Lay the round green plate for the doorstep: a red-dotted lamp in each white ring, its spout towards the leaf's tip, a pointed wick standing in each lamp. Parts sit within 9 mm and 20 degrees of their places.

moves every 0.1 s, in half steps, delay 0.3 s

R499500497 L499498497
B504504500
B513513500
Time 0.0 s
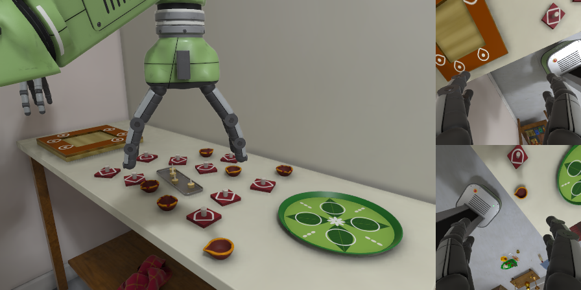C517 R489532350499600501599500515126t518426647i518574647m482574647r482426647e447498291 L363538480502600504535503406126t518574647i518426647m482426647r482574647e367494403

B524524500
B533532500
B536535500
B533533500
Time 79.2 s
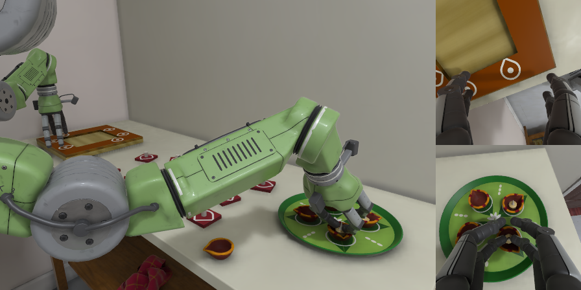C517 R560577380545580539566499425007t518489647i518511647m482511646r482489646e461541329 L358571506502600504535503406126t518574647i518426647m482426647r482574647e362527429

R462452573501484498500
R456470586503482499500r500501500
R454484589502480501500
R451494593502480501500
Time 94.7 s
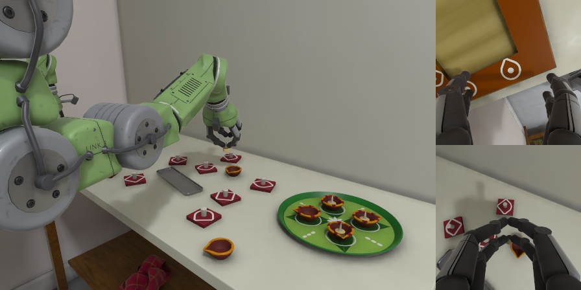C517 R508562465517580558596500471000t518493646i518506646m482511647r482491647e464529360 L358571506502600504535503406126t518574647i518426647m482426647r482574647e362526429

R567498412500514500500
R552500402500514500500
R541498398500516500500
R536500394500516500500
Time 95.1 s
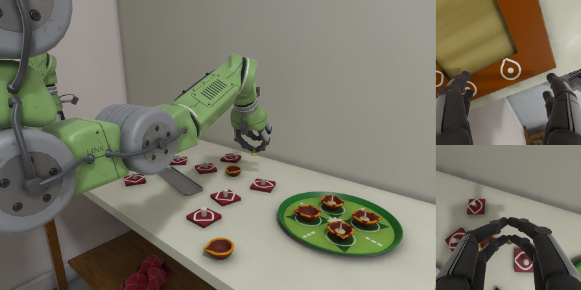C517 R527562453524579556592500462000t518493646i518506646m482511647r482491647e469529357 L358571506502600504535503406126t518574647i518426647m482426647r482574647e362526429

R533498395498514499500
R531500394498514499500
R531502394500516500500
R534506393500516500500
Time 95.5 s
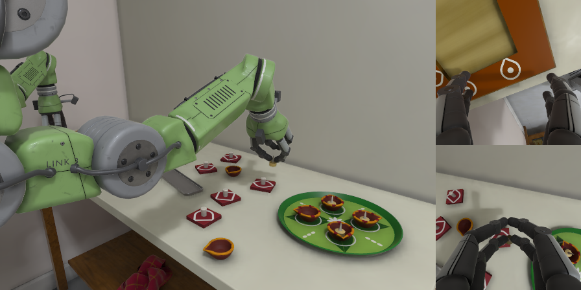C517 R536562432529579554588500452000t518493646i518506646m482511647r482491647e467532345 L358571506502600504535503406126t518574647i518426647m482426647r482574647e362526429

R535514399500514500500
R534522408498512499500
R527530429497512501500
R520530455
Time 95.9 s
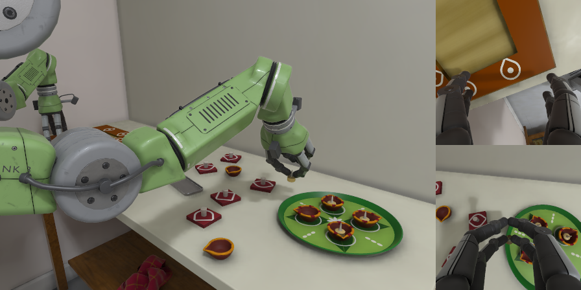C517 R543563410535579551582500443000t518493646i518506646m482511647r482491647e462533335 L358571506502600504535503406126t518574647i518426647m482426647r482574647e362526429

R511520479500504500500
hold
hold
hold
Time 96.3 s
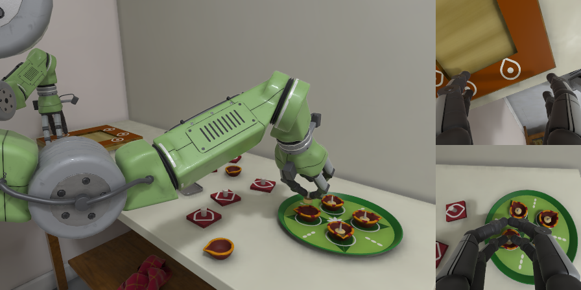C517 R549569397538579548578500438000t518493646i518506646m482511647r482491647e459535330 L358571506502600504535503406126t518574647i518426647m482426647r482574647e362526429

hold
R499518497
R498536499
R498540499
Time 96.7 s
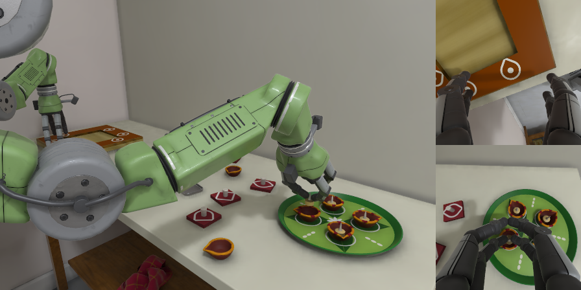C517 R549569397538579548578500437000t518493646i518506646m482511647r482491647e459536330 L358571506502600504535503406126t518574647i518426647m482426647r482574647e362526429

R499528497
R499516497
hold
hold
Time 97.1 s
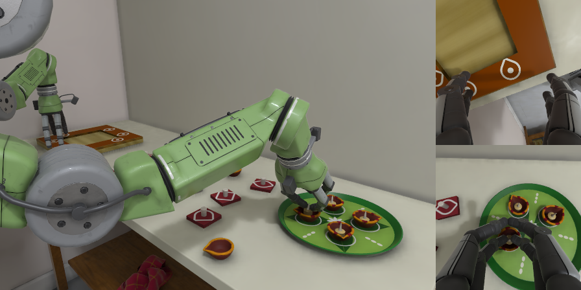C517 R549576397538579547578500437000t518493646i518506646m482511647r482491647e458537330 L358571506502600504535503406126t518574647i518426647m482426647r482574647e362526429

hold
hold
Ri500498499m500494498r500505498
Rt500499500i500501500m500497499r500502499
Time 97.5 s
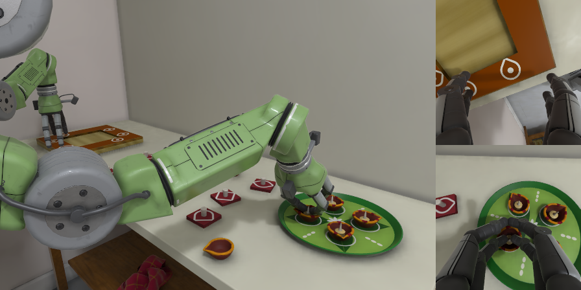C517 R549577397538579547578500437000t518493646i518506646m482511647r482491647e458538330 L358571506502600504535503406126t518574647i518426647m482426647r482574647e362526429

Rt500496501i500504501m500499500r500498500
Rt500496501i500505501m500500499r500497500
hold
Rm500501500
R501488498
R501470498
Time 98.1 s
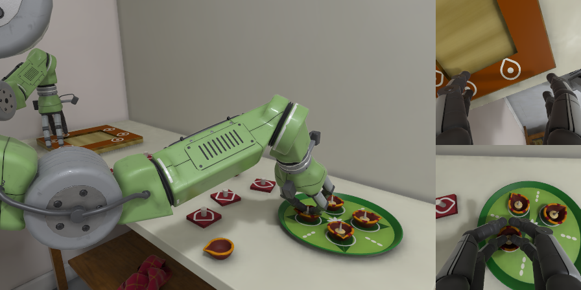C517 R549577397538579547578500437004t518490647i518509646m482511647r482490647e458538330 L358571506502600504535503406126t518574647i518426647m482426647r482574647e362526429

R499458497
R499458497
R499468497
hold
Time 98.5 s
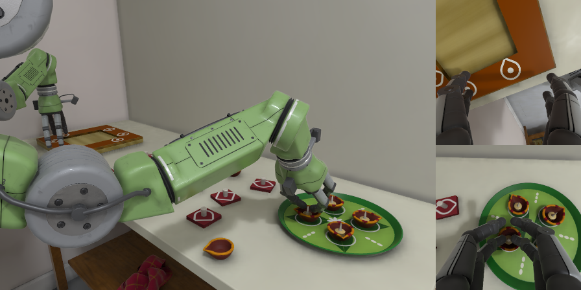C517 R549576397538579548578500437007t518489647i518511647m482511647r482488647e458537330 L358571506502600504535503406126t518574647i518426647m482426647r482574647e362526429

hold
hold
R501484510t500495500i500505500m500505500r500495500
R500468526501498498500t500489500i500511500m500511500r500490500
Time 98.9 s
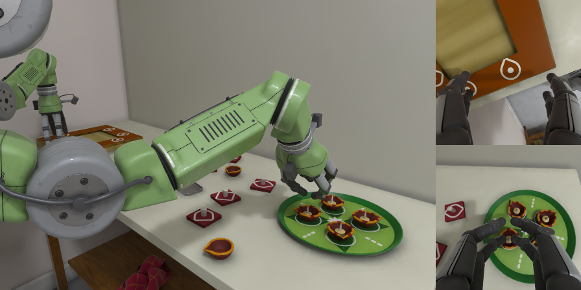C517 R549568397539579547578500437007t518489647i518512647m482512647r482488647e459535330 L358571506502600504535503406126t518574647i518426647m482426647r482574647e362526429

R499464552501494498500t500485500i500515500m500515500r500485500
R500472574503492499500t500483500i500517500m500517500r500483500
R501478589504492498500t500483500i500518500m500518500r500482500
R503484595504492498500t500484500i500517500m500517500r500483500
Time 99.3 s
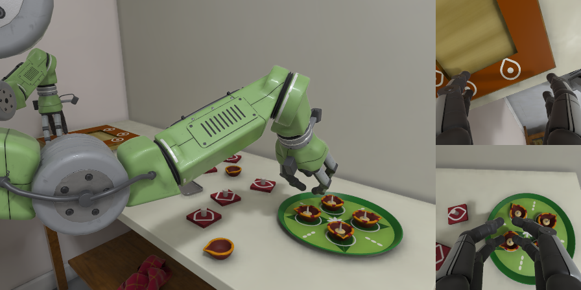C517 R549565400539579548578500438017t518483647i518516647m482516647r482484647e460534331 L358571506502600504535503406126t518574647i518426647m482426647r482574647e362526429

R501486597504492498500
R500486595504492498500
R500488595504492498500
R501488597504490498500
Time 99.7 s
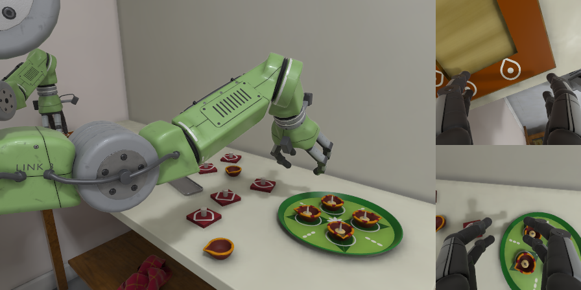C517 R549560418536578551582500442059t518462647i518537647m482537647r482463647e467532339 L358571506502600504535503406126t518574647i518426647m482426647r482574647e362526429

R501488594504490498500
R500488584505492496500
R501490565
R500492543503496499500
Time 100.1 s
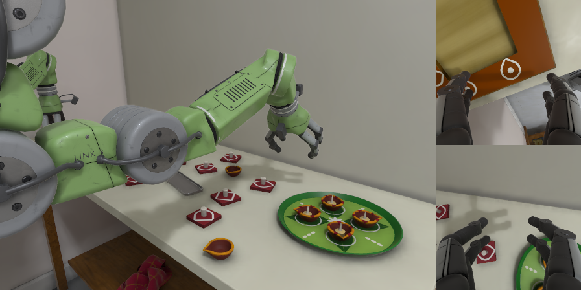C517 R549558439534576555585500447070t518457647i518543647m482543647r482457647e475528351 L358571506502600504535503406126t518574647i518426647m482426647r482574647e362526429

R500496522
Re508536510
hold
Re505534503
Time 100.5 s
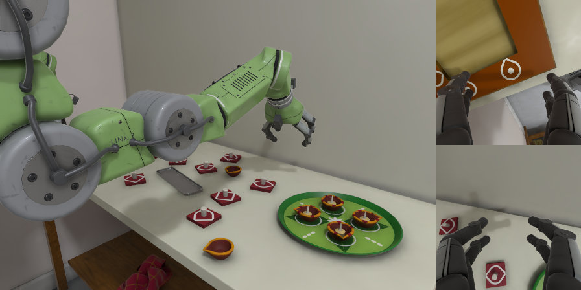C517 R549556454533575557587500451070t518457647i518543647m482543647r482457647e479525360 L358571506502600504535503406126t518574647i518426647m482426647r482574647e362526429

hold
hold
hold
hold
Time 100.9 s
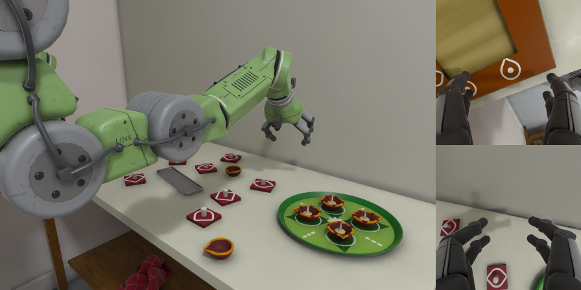C517 R549556455532575558587500452070t518457647i518543647m482543647r482457647e480526361 L358571506502600504535503406126t518574647i518426647m482426647r482574647e362526429

hold
hold
hold
hold
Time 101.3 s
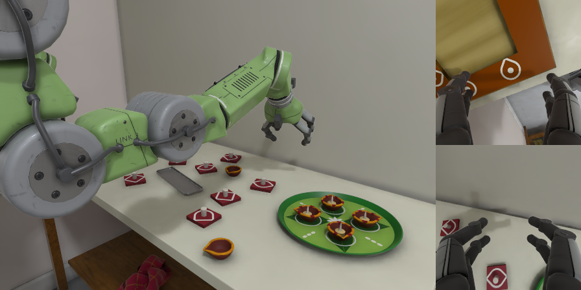C517 R549556455532575558587500452070t518457647i518543647m482543647r482457647e480526361 L358571506502600504535503406126t518574647i518426647m482426647r482574647e362526429

hold
hold
hold
hold
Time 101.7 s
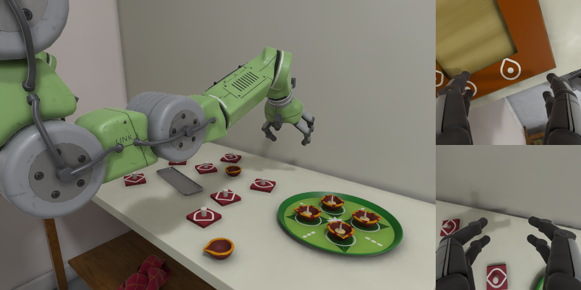C517 R549556455532575558587500452070t518457647i518543647m482543647r482457647e480526361 L358571506502600504535503406126t518574647i518426647m482426647r482574647e362526429

done
